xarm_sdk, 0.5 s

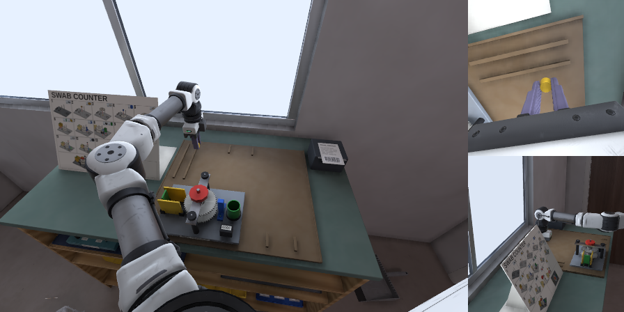R 893 -103 64, 1 -1 -100, 89 -46 1, 19. Base. Head -20 43. Camera 248 -28 595, 68 -25 -69, -34 -94 0
arm.set_servo_cartesian([892.7, -103.1, 64.2, 179.5, 0.1, 62.7])
arm.set_gripper_position(146)
base.move(0.0, 0.0, 0.0)
head.move(-20.0, 43.4)

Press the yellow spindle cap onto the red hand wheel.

arm.set_servo_cartesian([796.2, -84.9, 126.2, 179.7, 0.2, 62.7])
arm.set_gripper_position(0)
base.move(-0.1, 0.0, 0.0)
head.move(-20.2, 43.4)
